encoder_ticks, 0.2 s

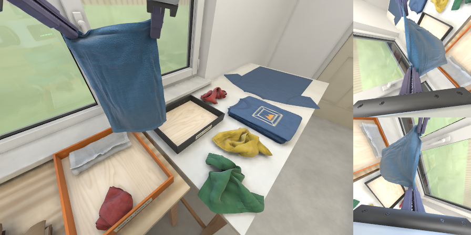R joints 124 11 -79 82 -97 84 -22, 545 55 482, 68 24 -69, 71 3 71, 3. L joints 116 57 -67 100 -91 91 -47, 536 267 484, 70 -18 -69, -71 -4 -71, 3. Torso joints 292. Base. Head 0 41. Camera 155 0 529, 75 0 -66, 0 -100 0
3456,2168,1150,2979,941,3009,1795,3,3364,2694,1288,3182,1008,3085,1511,3,292,0,0,2048,2049,2517

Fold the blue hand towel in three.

3455,2169,1151,2980,942,3010,1798,0,3364,2695,1287,3183,1007,3087,1509,0,292,0,0,1967,2048,2517
